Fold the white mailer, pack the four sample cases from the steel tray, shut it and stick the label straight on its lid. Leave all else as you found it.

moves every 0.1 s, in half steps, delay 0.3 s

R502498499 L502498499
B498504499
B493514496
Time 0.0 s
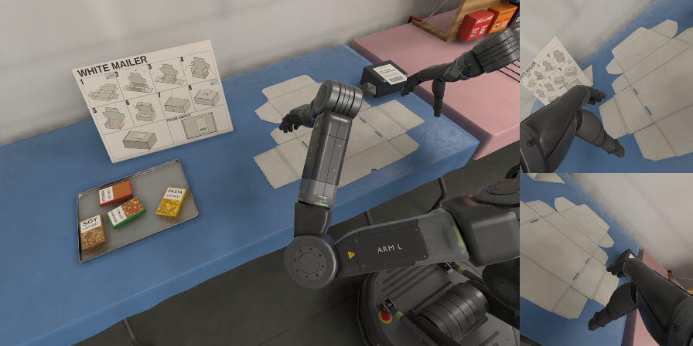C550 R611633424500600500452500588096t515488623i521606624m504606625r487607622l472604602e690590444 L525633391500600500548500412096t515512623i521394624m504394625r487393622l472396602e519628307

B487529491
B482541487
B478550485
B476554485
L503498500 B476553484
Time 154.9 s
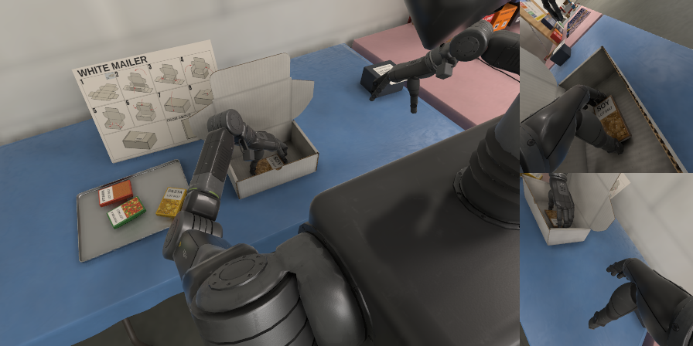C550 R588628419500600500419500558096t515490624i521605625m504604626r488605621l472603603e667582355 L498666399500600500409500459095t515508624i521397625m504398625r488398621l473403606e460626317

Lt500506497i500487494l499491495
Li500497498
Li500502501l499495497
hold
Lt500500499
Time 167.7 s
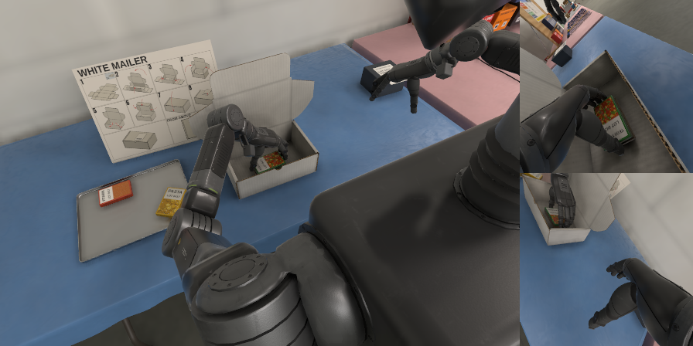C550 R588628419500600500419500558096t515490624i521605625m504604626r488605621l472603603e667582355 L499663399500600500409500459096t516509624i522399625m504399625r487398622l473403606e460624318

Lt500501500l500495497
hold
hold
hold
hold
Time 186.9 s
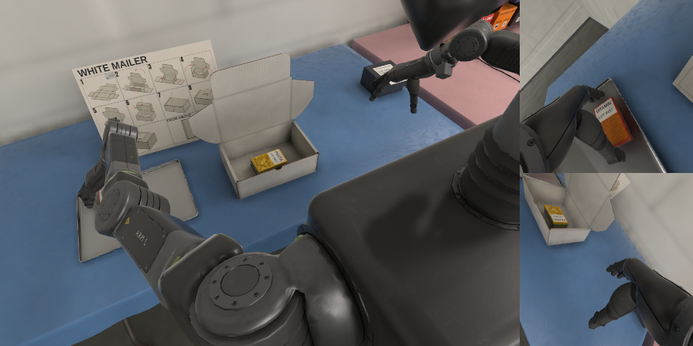C550 R588628419500600500419500558096t515490624i521605625m504604626r488605621l472603603e667582355 L381666379500600500592500539096t516518619i521391623m504388622r487387619l472394601e440602319

Lt500496502i500502499m500505500r500505500
Lt500495502i500503499m500505500r500505500l500499500
Lt500495502i500503500m500505500r500505500
Lt499500500i500505500m500505500r500505500
Lt500501500i500501500m500505500r500505500l500504502
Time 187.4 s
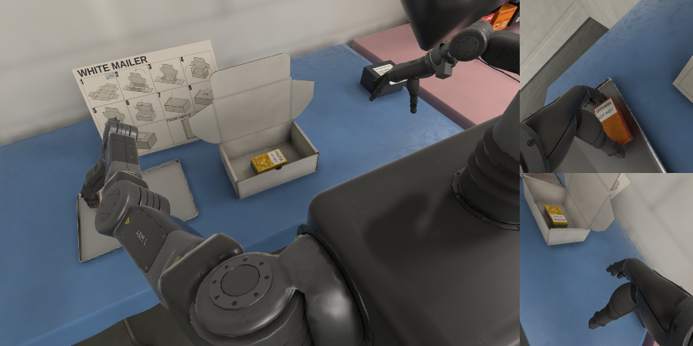C550 R588628419500600500419500558096t515490624i521605625m504604626r488605621l472603603e667582355 L381666379500600500592500539096t515514623i521401626m504397625r487397622l472398603e440602319

Lm500505500r500505500l500504502
Lm500505500r500505500l500505502
Lm500505500r500505500l500505502
Lt499490503i500506501m500501500r500501500l500504502
Lt499475505i500513501m500504500r500502500
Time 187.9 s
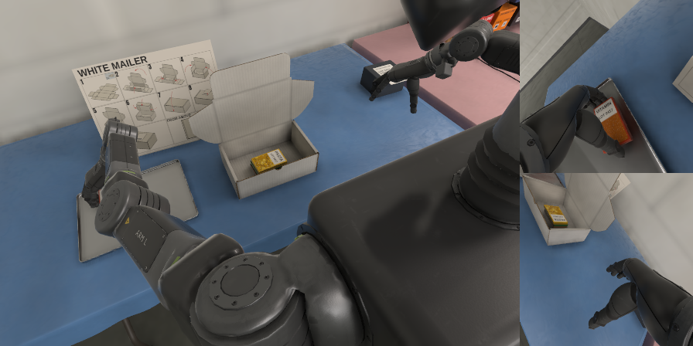C550 R588628419500600500419500558096t515490624i521605625m504604626r488605621l472603603e667582355 L381666379500600500592500539095t515513623i521404625m504404625r487404622l473402606e440602319

Lt500462505i500519501m500507500r500504500
Lt500462504i500519501m500509500
Lm500510500r500506501
Lt500463503i500520500m500511499l500501500
hold
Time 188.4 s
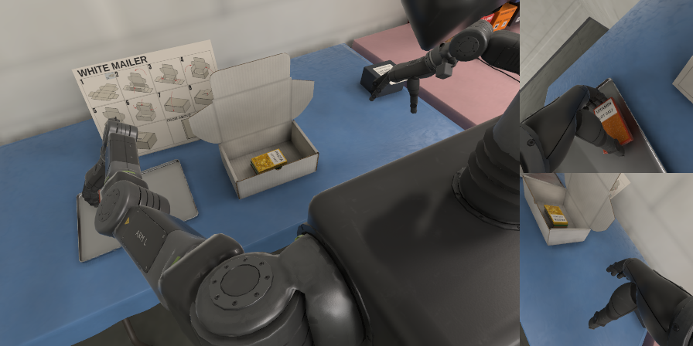C550 R588628419500600500419500558096t515490624i521605625m504604626r488605621l472603603e667582355 L381666379500600500592500539091t515511623i521406626m504405625r487406621l473408608e440602319

Lr501505500
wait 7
L499492498
L499464498
L499430498
L500394497e463466477
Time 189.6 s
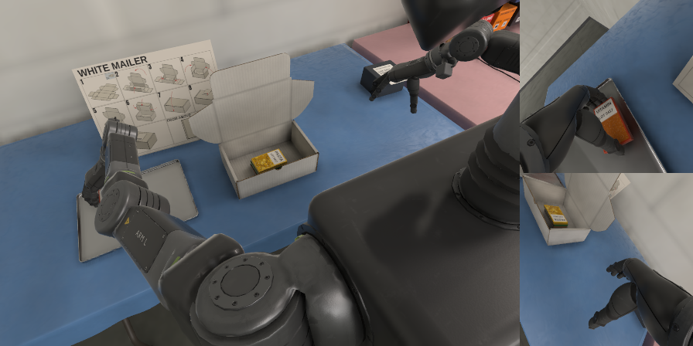C550 R588628419500600500419500558096t515490624i521605625m504604626r488605621l472603603e667582355 L381666379500600500592500539090t516511624i521406625m504406625r488406622l473409608e440602319

L509382496500506500500
L536418491500524500500
L564464485499540498500
L582490479499550498500
L593490478500558497500
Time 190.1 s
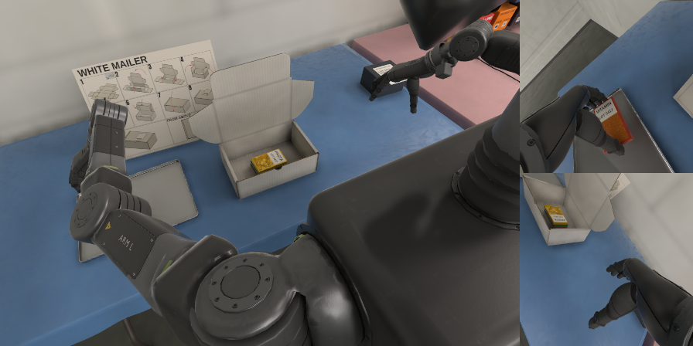C550 R588628419500600500419500558096t515490624i521605625m504604626r488605621l472603603e667582355 L381647379499600500593501538090t516510624i521406625m504406625r488406622l473409608e433597313

L602488477500566497500
L604488476499568498500t499464503i499520500m501511500r500506500e473500430
L605490474500566500500e478494439
L607490476499566498500
L605490477499566498500
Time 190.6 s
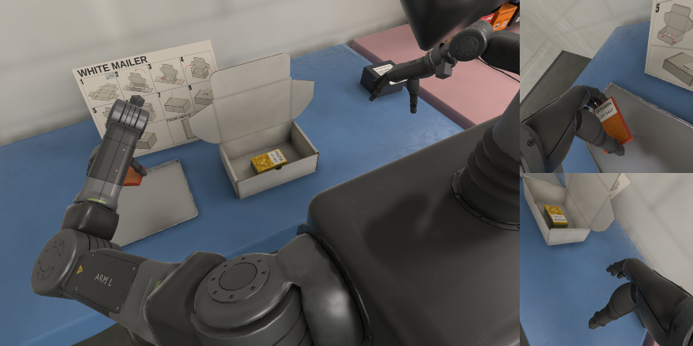C550 R588628419500600500419500558096t515490624i521605625m504604626r488605621l472603603e667582355 L403641375499600501600501492090t516510624i521406625m504406625r488406622l473409608e425602294

L605490477500568497500
L605490477500568497500
L606488479499568498500
L603490484499568498500
L596492499499568498500e497492500
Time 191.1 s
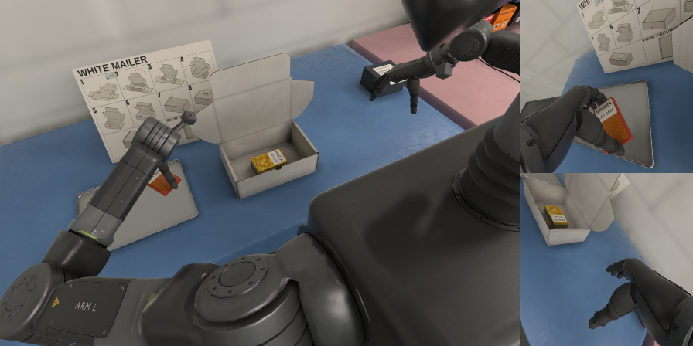C550 R588628419500600500419500558096t515490624i521605625m504604626r488605621l472603603e667582355 L430638369499600501578501438090t516511624i521406625m504406625r487406621l473409608e420601280

L585494517499566498500
L578496535502566499500
L569498543502566499500
L567498547500566497500
L567498550499566498500
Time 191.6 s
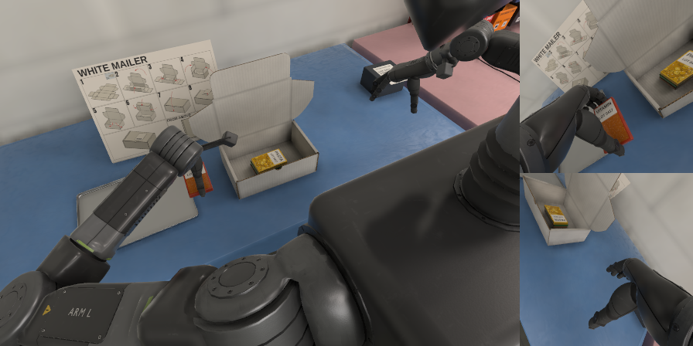C550 R588628418500600500419500558096t515490624i521605625m504604626r488605621l472603603e667582355 L455636368499600500529500404090t516511624i521406625m504406625r487406621l473409608e420599278

L568498549500566500500t498464503
L568498549502568499500
L567498547502566499500
L566498546502566499500
L568496545502566499500
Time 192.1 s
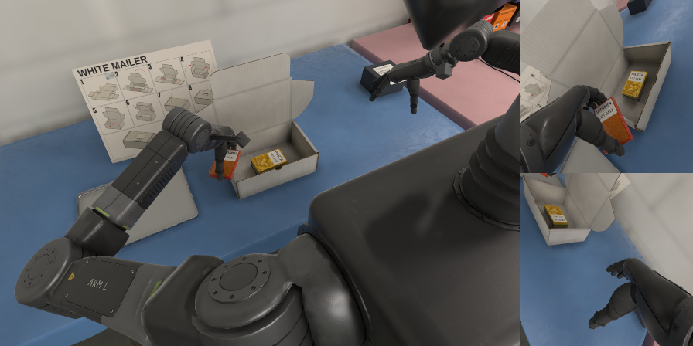C550 R588628419500600500419500558096t515490624i521605625m504604626r488605621l472603603e667582355 L473636380499600500470499405090t515511624i521406625m504406625r487406621l473409608e424601292

L566496546502566499500
L566498546500564500500
L555498537501554502500
L530496517503530500500t500465504r501506501
hold
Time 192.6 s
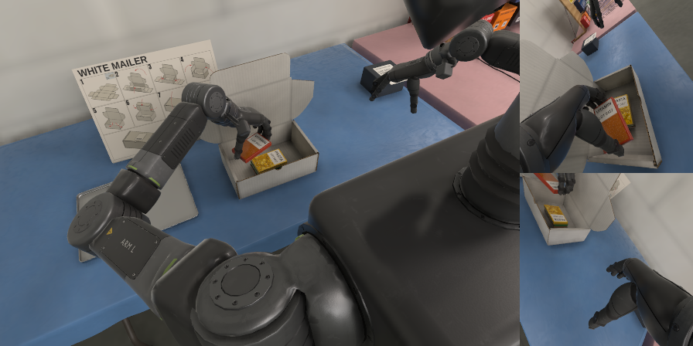C550 R588628419500600500419500558096t515490624i521605625m504604626r488605621l472603603e667582355 L491636393500600500421500438090t515511623i521406625m504406625r487406621l473409608e434601313

hold
hold
hold
L500534500
L500570500
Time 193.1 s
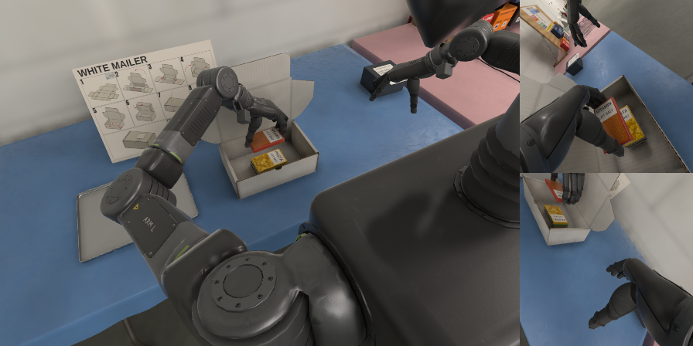C550 R588628419500600500419500558096t515490624i521605625m504604626r488605621l472603603e667582355 L498636398500600501408500460090t515511623i521407625m504406625r488406622l473409608e442600322

L498586497e510532490
L499572498e510526493
L499552498
L500532497
L498514497
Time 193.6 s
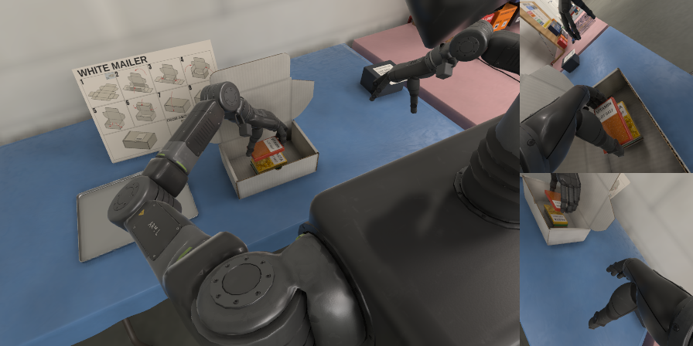C550 R588628419499600500419500558096t515490624i521605625m504604626r488605621l472603603e667582355 L498648399500600500408500460090t515511623i521407625m504406625r488406622l473409608e444605321

hold
Lt501465504m500510500r500505500
L499498498
hold
Rt500497499i500504499m500502499
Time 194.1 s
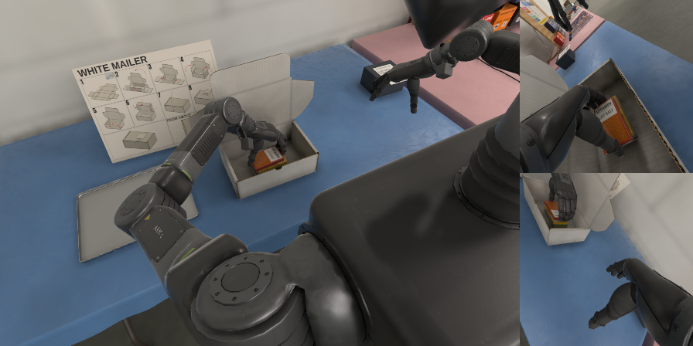C550 R588628419500600500419500558096t515490624i521605625m504604626r488605621l472603603e667582355 L498656398500600501408500460090t515511623i521407625m504406625r488406622l473409608e445608320

Rt499488495i500513494m500509496r500505498l500502499
Rt499481490i500519488m500516491r500513493l499508494
Rt502479486i500521485m500518489r500521487l499514489
Rt499485488i500514488m500517488l499516487
Rt499492492i500508492m500512490l498516485
Rt500497496r500507494
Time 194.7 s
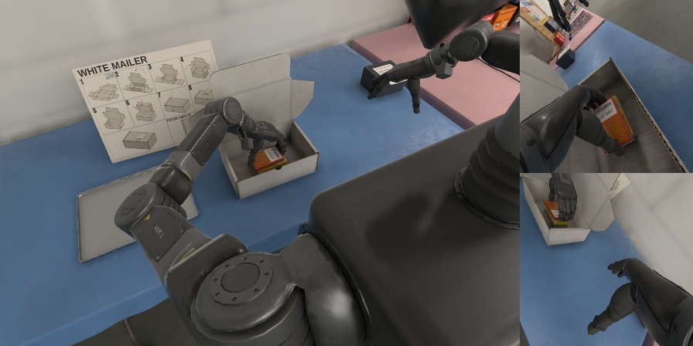C550 R588628419500600500419500558096t514479619i521615620m504612622r488610619l472606601e667582355 L498656399500600501409500460090t515511623i521407625m504406626r487406622l473409608e445608320

hold
Lt500474505i500515501m500508500r500504500
Rl499502498 Lt500491502i500505500m500503500r500501500
Lt500501500i500499500m500499500r500499500
Lt500501499i500498500m500498500r500498500l500498500
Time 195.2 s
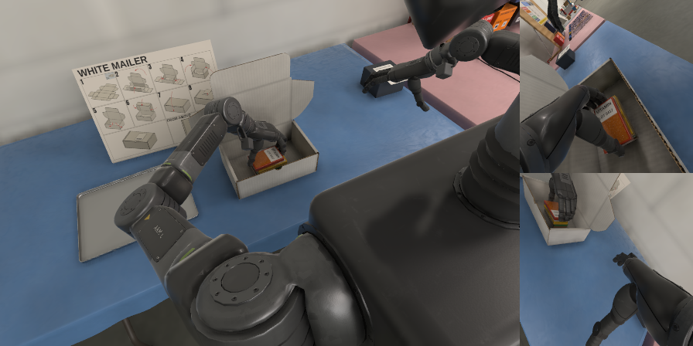C550 R588628419499600500419500558096t515464607i521630607m504631608r487630605l470623586e667582355 L498656399500600501408500460090t515511623i521407625m504406626r487406622l473409608e445608320

Lt500501499i500498500m500498500r500498500l501500500
Lt499503498i500498500m500498500r500497500l500499500
Lt499507496i500494500m500493500r500493500l500494498
Lt500509495i500485496m500484497r500483497l499488495
Ll500488493
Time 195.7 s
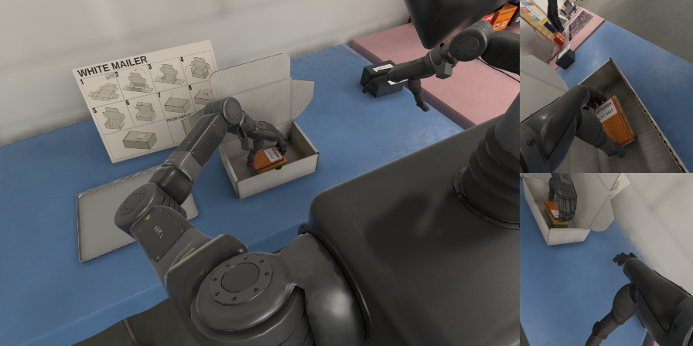C550 R588628419500600500419500558096t515464606i521630607m504631608r487631604l469625583e667582355 L498656399500600501408500460094t516513622i521404625m504404626r487405622l473408608e445608320

Lt500502499i500491496m500491497l500490494
Lt500498501l500493496
Lt500496502
Ll499496498
Ll499497498
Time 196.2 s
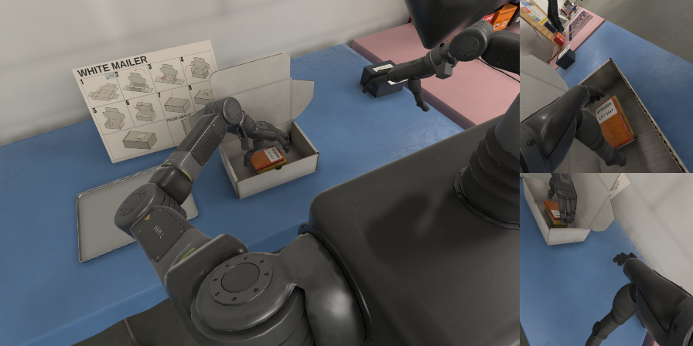C550 R588628419500600500419500558096t515464606i521630607m504631608r487631604l469625583e667582355 L498656399500600501409500460096t515522617i521389622m504389623r487388619l474398603e445608320

L499494498t500499501l499497498
L499478498
L499456498l499497498
L499430498
R493496498503502500500 L496416495500498500500
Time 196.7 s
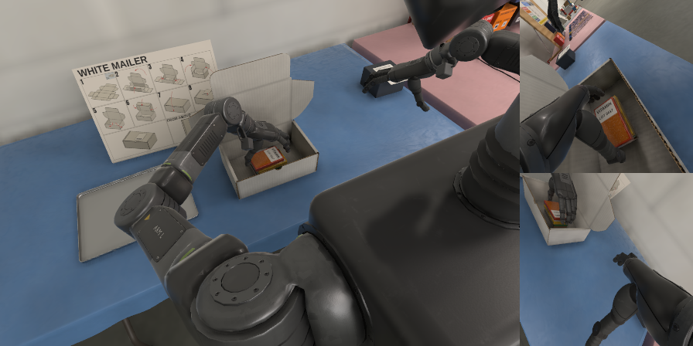C550 R588628419500600500419500558096t515464606i521630607m504631608r487631604l469625583e667582355 L498656399500600501409500460096t515518619i521388621m504388622r487387619l473392600e445608320

R470494493509506506500 L488420487498488497500
R442494486517510513500 L476436478494476495500
R426492480521512515500 L459458468491462492500e454486457
R423492480523512515500 L450474462490450487500l500501500e447492442
R424492481522512516500 L446484458489446486500
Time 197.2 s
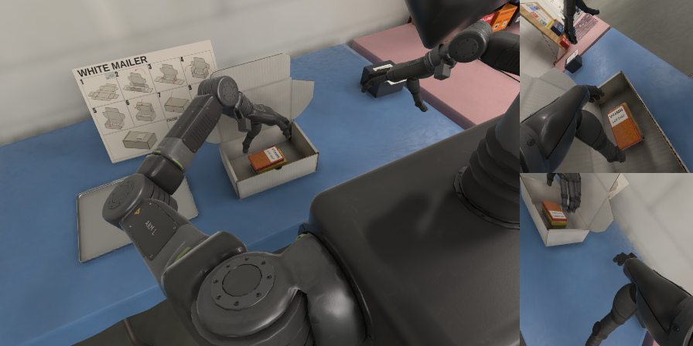C550 R586628419498600502420497560096t515464606i521630607m504631608r487631604l469625583e667583355 L498639398501600500410501457096t515518620i521388621m504388622r487387619l472390598e441602321

R424492481523512518500 L445484456488446487500
R426492480523512518500 L445482456488446487500l500499500
R427494482522512516500 L446484458489446488500
R425494483522512516500 L444484457490444487500
R429494485522512513500 L448484459490448487500
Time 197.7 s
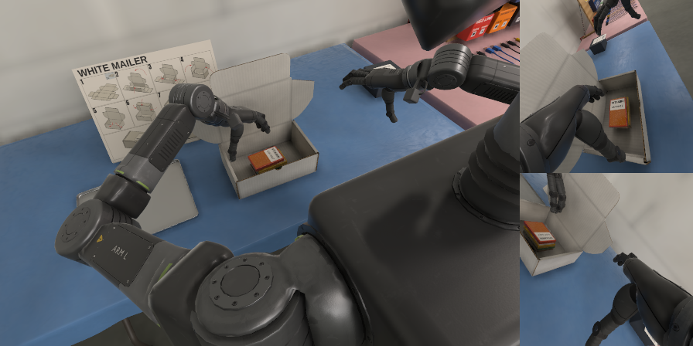C550 R566626415485596522429474565096t515464606i521630607m504631608r487631604l469625583e662596357 L486632388512599494436503423096t515518620i521388621m504388622r487387619l472391598e429600305

R454494489514508509500 L468490474494468492500
L490496490496488498500
hold
hold
L500498500
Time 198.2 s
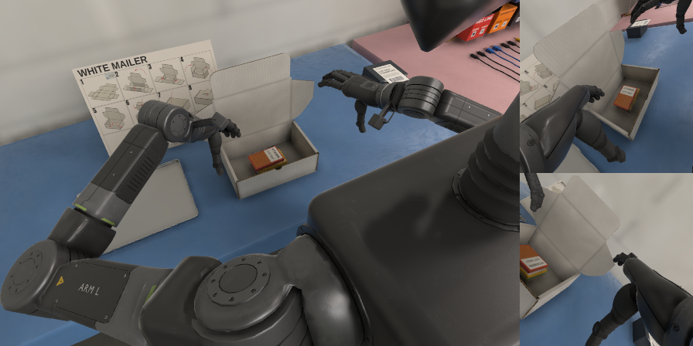C550 R549625411475588540440454566096t515464606i521630607m504631608r488631604l469625583e648619356 L474629378525597495475502403096t515518620i521388621m504388622r487387619l472390598e421598288

hold
hold
R499498498
hold
hold
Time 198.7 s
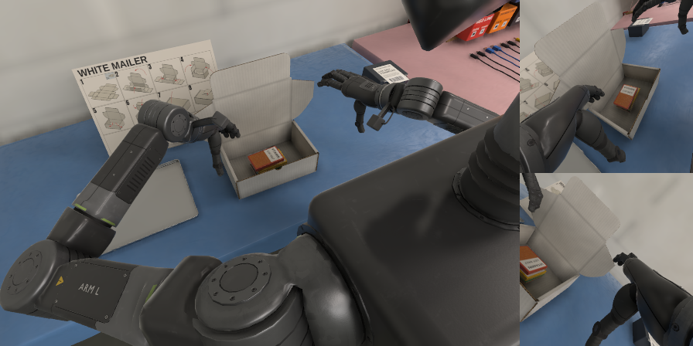C550 R549625411475588540441453566096t515464606i521630607m504631608r488631604l469625583e647619356 L474629378525597494476500403096t515518620i521388621m504388622r487387619l472390598e421597289

hold
R463496490512506509500 L466498491500486483500t500494503i500506503m500506503r500507503l500508505
R424494481522512516500 L434500481498474464500t500489504i500511505m500511503r500513503
R401494476527516520500 L413502477497466455500t500488504i500511504m500512503r500513502
R401492476530518520500 L415500476497466455500t500497501i500500499m500499500r500503500
R405494478530516520500e382576445 L416500477496466458500t500487503i500505502m500501501r500501500l500503502
